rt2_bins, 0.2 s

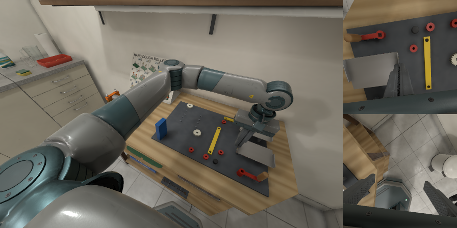R 405 -446 184, 0 0 -100, -69 -72 0, 128. L 516 -92 90, 0 0 -100, 0 100 0, 2. Base. Head 29 44. Camera 127 37 546, 63 35 -70, 49 -87 0

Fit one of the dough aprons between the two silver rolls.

0 128 128 128 128 128 128 0 129 134 146 127 127 134 254 128 128 128 128 128
